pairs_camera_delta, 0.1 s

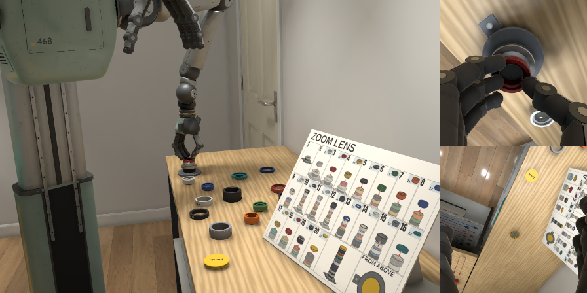R -112 -204 899, 4 97 24, 77 -19 61, 126, tips 0 -75 145, 23 74 147, 0 74 147, -23 74 147. L -117 32 1709, 2 97 26, 88 11 -46, 18, tips 0 18 143, 23 -17 144, 0 -18 145, -23 -18 145. Base. Camera 1363, -5 -97 -24

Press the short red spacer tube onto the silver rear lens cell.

R: position x=+0 y=-1 z=+0 | L: position x=+2 y=+5 z=+0 rotation rx=-0.3 ry=+0.1 rz=-0.2 grip=+3 thumb thumb_x=+0 thumb_y=+2 thumb_z=+1 index index_x=+0 index_y=-3 index_z=+2 middle middle_x=+0 middle_y=-2 middle_z=+1 ring ring_x=+0 ring_y=-1 ring_z=+1 | base forward=+0 left=+0 turn_left=+0.0
